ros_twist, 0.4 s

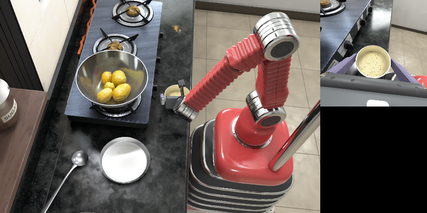R 353 -114 44, 8 -70 -71, -99 -12 0, 128. Camera 434 759 1242, -1 -56 -83, -99 -8 6

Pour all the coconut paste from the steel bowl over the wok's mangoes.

twist: {linear: {x: 0.002, y: -0.001, z: -0.003}, angular: {x: 0.02, y: 0.00, z: 0.00}}
gripper: {position: 0.098}
